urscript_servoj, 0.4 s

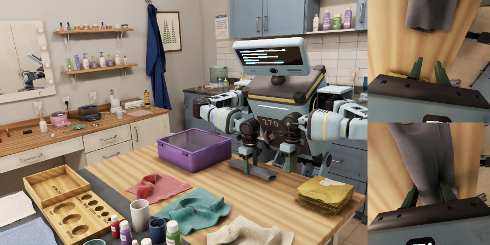R joints 120 9 -99 105 -91 81 8, 391 32 17, -3 0 -100, -100 2 3, 52. L joints 119 57 -91 139 88 -89 -7, 351 213 62, 1 0 -100, -100 -1 -1, 32. Torso joints 367. Base. Camera 1397 818 619, -60 -75 -27, -77 64 -7
servoj([2.0947, 0.1502, -1.7316, 1.8411, -1.5812, 1.4140, 0.1370]) # right
rq_move(134) # right
servoj([2.0840, 0.9916, -1.5914, 2.4269, 1.5390, -1.5528, -0.1278]) # left
rq_move(181) # left
set_torso([0.367])
set_base([0.000, 0.000, 0.0000])

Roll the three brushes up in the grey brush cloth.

servoj([2.0951, 0.1496, -1.7354, 1.8451, -1.5896, 1.4125, 0.1430]) # right
rq_move(140) # right
set_base([0.000, 0.000, 0.0001])
